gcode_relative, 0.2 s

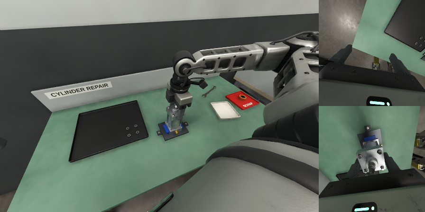R 331 -273 134, 0 0 -100, -98 22 0, 64. L 395 257 253, 0 0 -100, 0 -100 0, 110. Base. Head -33 45. Camera 108 -44 477, 59 -39 -71, -54 -84 0

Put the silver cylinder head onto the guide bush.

T1 G91 G1 X0.1 Y-0.1 Z-1.9 A0.0 B0.0 C0.0 S84.8
